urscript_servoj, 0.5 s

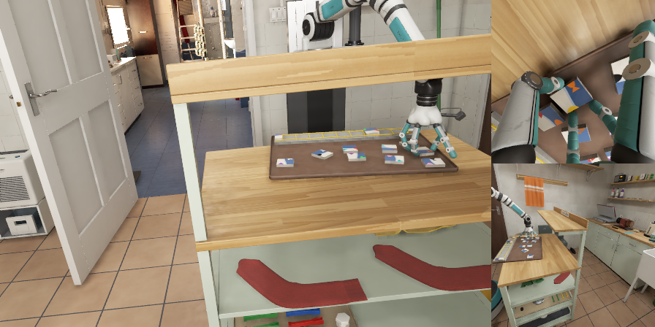R joints -24 62 74 0 44 107, 648 265 21, 0 0 -100, 13 -99 0, 58, tips 0 -37 146, 112 -37 130, 22 30 146, -22 30 146, -112 -37 130. Torso joints 733. Base. Camera 1837 -216 496, -92 -8 -38, -5 99 -9
servoj([-0.4227, 1.0742, 1.2850, -0.0001, 0.7755, 1.8616])
rq_move(162)
set_thumb([0.000, -0.037, 0.146])
set_index([0.112, -0.037, 0.130])
set_middle([0.022, 0.030, 0.146])
set_ring([-0.022, 0.030, 0.146])
set_little([-0.112, -0.037, 0.130])
set_torso([0.733])
set_base([0.000, 0.000, 0.0000])

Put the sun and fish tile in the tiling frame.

servoj([-0.4230, 1.0836, 1.2768, -0.0008, 0.7761, 1.8627])
rq_move(158)
set_thumb([0.000, -0.038, 0.147])
set_index([0.113, -0.036, 0.128])
set_middle([0.022, 0.031, 0.147])
set_ring([-0.023, 0.031, 0.147])
set_little([-0.112, -0.036, 0.130])
